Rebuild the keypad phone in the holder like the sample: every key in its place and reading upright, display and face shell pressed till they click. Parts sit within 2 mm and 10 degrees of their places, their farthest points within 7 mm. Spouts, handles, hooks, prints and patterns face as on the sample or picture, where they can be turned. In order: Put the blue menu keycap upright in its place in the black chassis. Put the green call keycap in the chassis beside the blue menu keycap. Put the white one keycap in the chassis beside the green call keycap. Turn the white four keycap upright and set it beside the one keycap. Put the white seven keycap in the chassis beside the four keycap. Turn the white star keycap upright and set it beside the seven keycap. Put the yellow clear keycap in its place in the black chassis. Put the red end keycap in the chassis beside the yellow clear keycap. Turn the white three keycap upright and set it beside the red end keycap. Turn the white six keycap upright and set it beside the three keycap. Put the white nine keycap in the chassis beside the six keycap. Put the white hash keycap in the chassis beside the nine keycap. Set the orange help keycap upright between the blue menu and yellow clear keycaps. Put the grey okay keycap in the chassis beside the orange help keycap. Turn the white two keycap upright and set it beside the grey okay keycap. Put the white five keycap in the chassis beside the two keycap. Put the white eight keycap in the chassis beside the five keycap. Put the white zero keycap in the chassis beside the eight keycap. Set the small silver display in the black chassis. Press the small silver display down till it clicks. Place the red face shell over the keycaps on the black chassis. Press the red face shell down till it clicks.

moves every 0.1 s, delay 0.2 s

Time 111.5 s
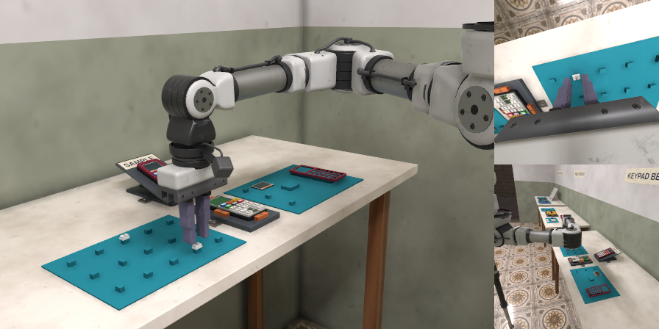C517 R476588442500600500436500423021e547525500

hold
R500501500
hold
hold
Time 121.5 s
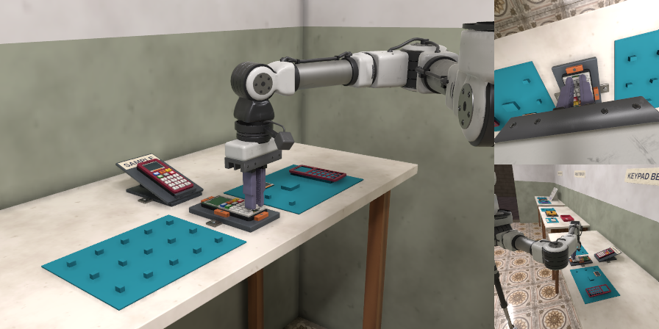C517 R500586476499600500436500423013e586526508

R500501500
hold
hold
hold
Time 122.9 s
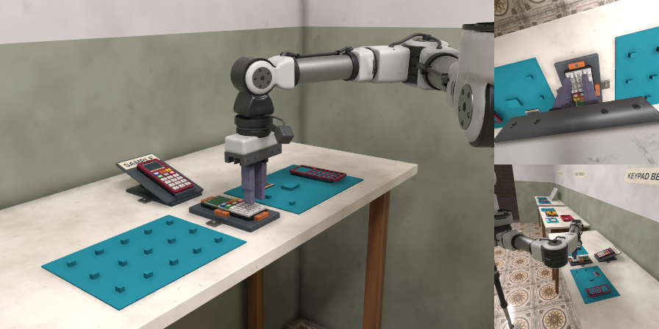C517 R500581479499600500436500423021e588523508

R506497558e516502499
R506502561500501500500e512503499
R506507560e508503499
R505511554
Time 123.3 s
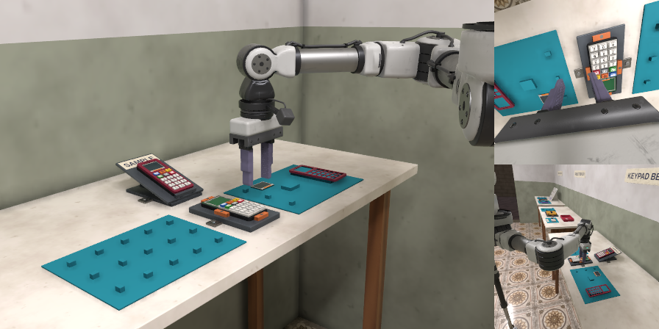C517 R502579500499600500436499423054e594523508

R505513546501500500500
R504516532
R502517519
R500514509
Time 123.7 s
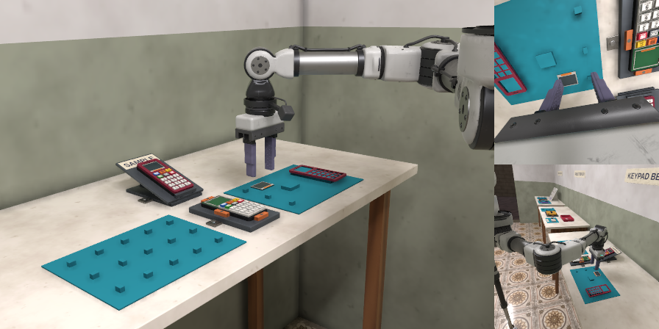C517 R505584521500600499435499424054e595527508

R500509502
R500504500
hold
hold
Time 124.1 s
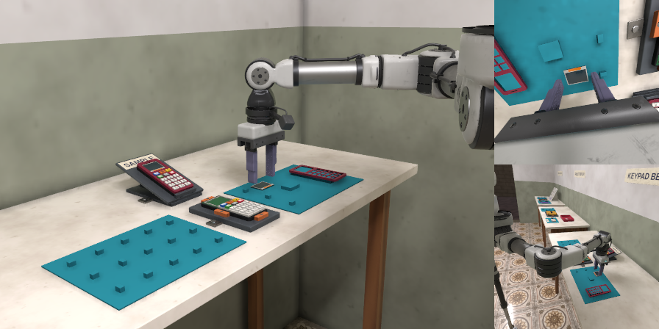C517 R505589525500600500435500424054e595529508

R500502500
R500505500
R500507499
R499506499
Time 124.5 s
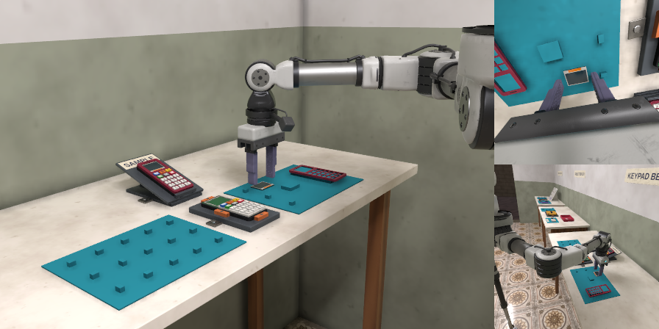C517 R505590525500600500435500424054e595529508

R500505500
R500505500
Re500498500
hold
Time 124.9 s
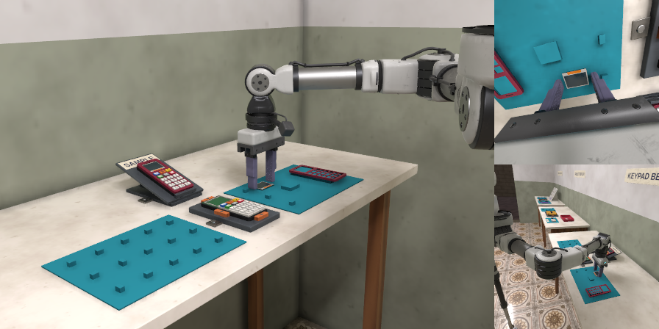C517 R505592525500600500435500424054e595531508

hold
hold
R500500500500500500488
hold
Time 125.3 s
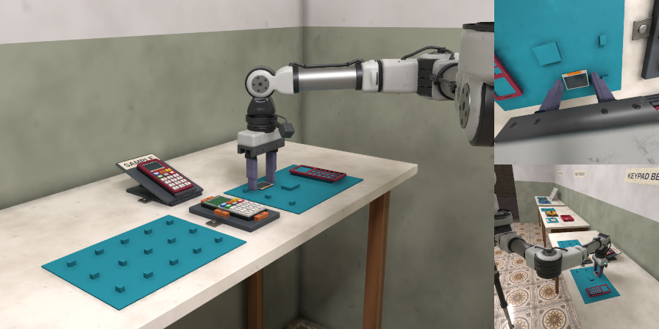C517 R505592524500600500435500424054e595530508

hold
hold
hold
hold
hold
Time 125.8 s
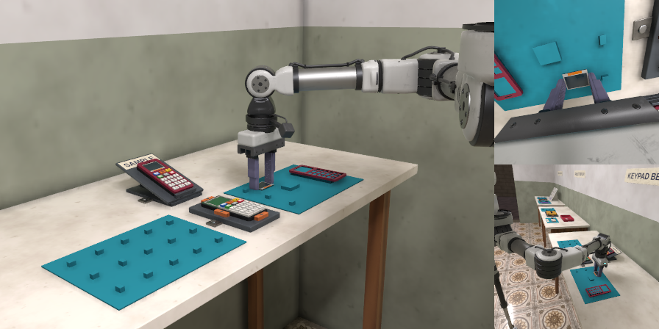C517 R505592524500600500435500424044e595530508

hold
R500497500
R500494500
R500491500
R500489499
R497485496
R494482492
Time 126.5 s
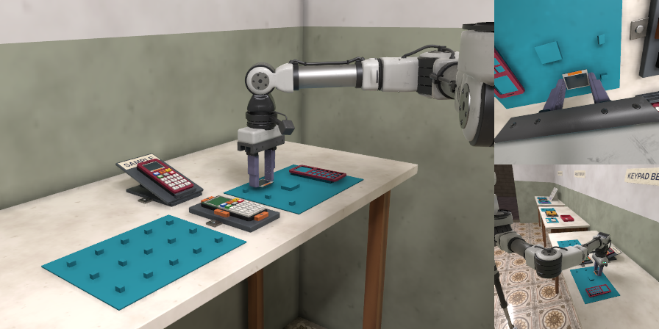C517 R505590524500600500435500424044e595529508

R488482483
R483484474e484490501
R476488465e478490501
R473491460e474491500
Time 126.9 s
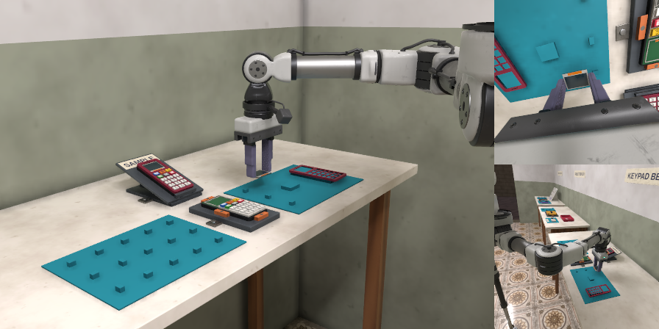C517 R501583519500600500435500424044e591525508

R471495457e471496500
R472500457e469498499
R475504462
R480510468
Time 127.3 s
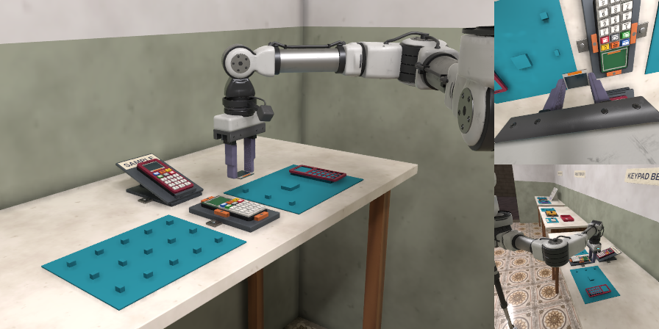C517 R490579503500600500435500424044e580523508

R485512479
R491515487
R496512494
R499508498
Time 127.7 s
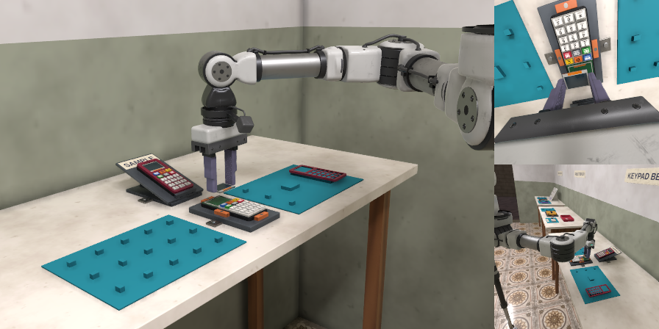C517 R483583491500600500435500424044e572525507

R500504500
hold
hold
hold
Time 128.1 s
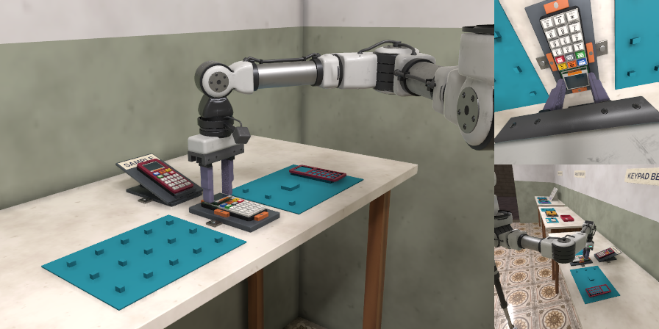C517 R482586490500600500435500424044e572527507

R500501501500499500500
hold
R500502500
R500502500
R500503500
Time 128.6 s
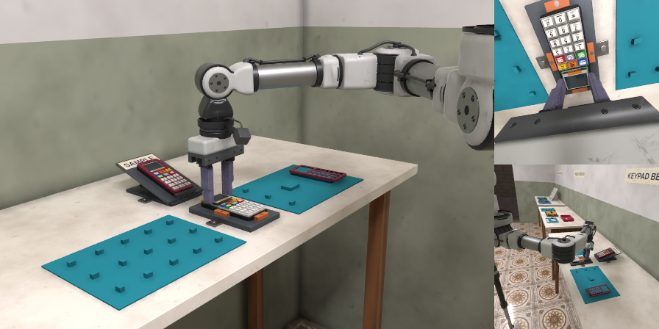C517 R482587490500600500436500423044e572527507

R500502500500500500510
R500501500
hold
hold
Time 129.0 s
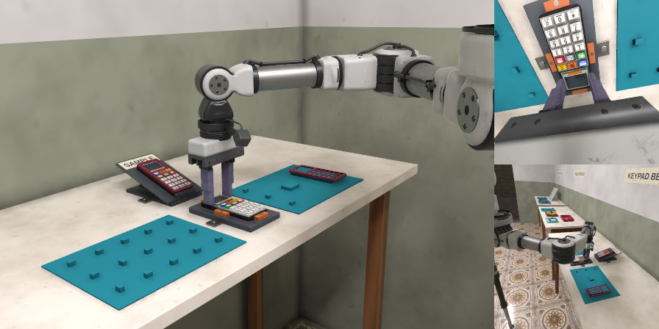C517 R482588490500600500436500423044e572528507

hold
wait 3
R500498500
R501496499
R501495499
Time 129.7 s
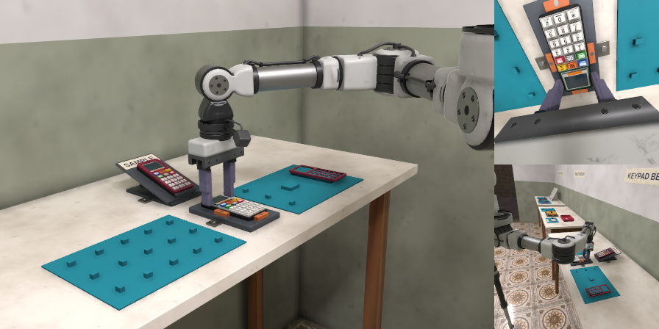C517 R482588490500600500436500423054e572528507

hold
R500499500
R500500500500500499469
hold
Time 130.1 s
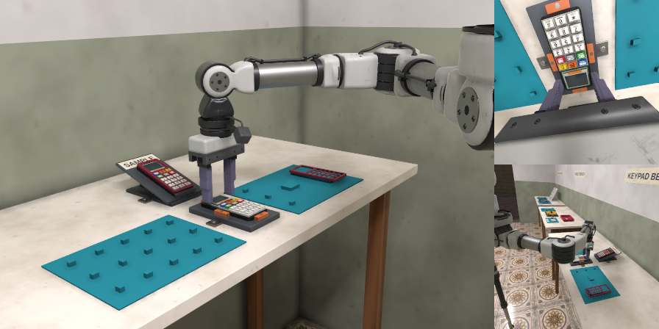C517 R482586490500600500436500423054e572527507

R500500500500500500500
hold
hold
hold
